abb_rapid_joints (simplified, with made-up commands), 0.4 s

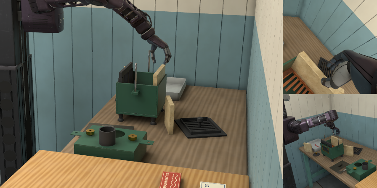R joints 106 37 -126 103 54 -51 87, 565 -140 255, 0 0 -100, 100 -4 0, 31, tips 13 18 104, 17 61 105, 3 61 105, -11 61 102, -24 63 92. Torso joints 711. Base. Camera 516 -1966 683, -1 95 -30, 100 2 3
MoveAbsJ [105.6,37.3,-126.5,102.5,54.1,-51.0,86.7], v10, fine, tool0;
g_MoveTo 30.6;
Set_thumb [12.9,17.7,104.5];
Set_index [17.2,60.8,105.5];
Set_middle [2.8,60.9,105.2];
Set_ring [-10.6,61.5,102.4];
Set_little [-23.6,63.2,92.0];
Set_torso [711.0];
Set_base [0.0,0.0,0.0];

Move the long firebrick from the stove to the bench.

MoveAbsJ [97.6,37.4,-123.2,100.2,47.7,-51.7,88.8], v100, fine, tool0;
g_MoveTo 30.8;
Set_thumb [12.9,17.8,104.5];
Set_index [17.2,60.6,105.4];
Set_middle [2.9,61.0,105.1];
Set_ring [-10.6,62.0,102.5];
Set_little [-23.5,62.5,92.0];
Set_base [-0.1,-0.1,0.0];
